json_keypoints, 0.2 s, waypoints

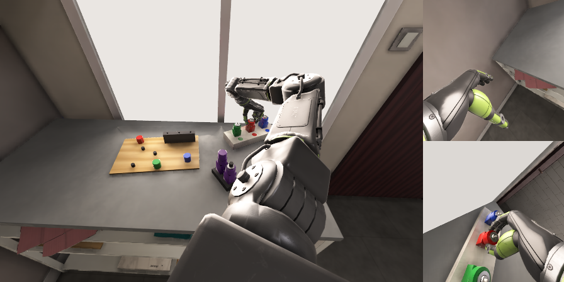R 207 -782 91, -4 -1 -100, -67 -74 4, 29, tips 15 24 124, 23 68 125, 6 68 125, -10 43 56, -22 41 51. L 580 111 231, 0 0 -100, -100 0 0, 96, tips 15 12 123, 21 -106 124, 4 -106 125, -13 -107 122, -28 -104 102. Base. Head -63 41. Camera 61 -78 570, 35 -67 -66, -89 -46 0
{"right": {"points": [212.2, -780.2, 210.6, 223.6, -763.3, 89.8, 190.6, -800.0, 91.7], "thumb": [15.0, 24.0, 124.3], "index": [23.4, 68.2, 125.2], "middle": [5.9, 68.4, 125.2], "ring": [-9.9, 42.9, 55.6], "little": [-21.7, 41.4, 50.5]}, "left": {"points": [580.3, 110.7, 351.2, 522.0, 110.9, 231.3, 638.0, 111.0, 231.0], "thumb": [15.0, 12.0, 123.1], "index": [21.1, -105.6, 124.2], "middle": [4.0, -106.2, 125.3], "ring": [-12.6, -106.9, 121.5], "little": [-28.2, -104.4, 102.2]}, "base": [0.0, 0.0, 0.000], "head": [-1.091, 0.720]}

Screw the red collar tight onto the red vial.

{"right": {"points": [212.3, -779.5, 211.0, 218.5, -767.9, 90.5, 195.8, -794.1, 91.8], "thumb": [16.0, 29.0, 123.3], "index": [23.4, 65.2, 124.2], "middle": [5.9, 65.4, 124.2], "ring": [-10.0, 43.2, 55.4], "little": [-21.0, 40.6, 51.0]}, "left": {"points": [580.3, 110.5, 351.3, 521.9, 110.7, 231.5, 637.9, 110.8, 231.2]}, "head": [-1.090, 0.719]}
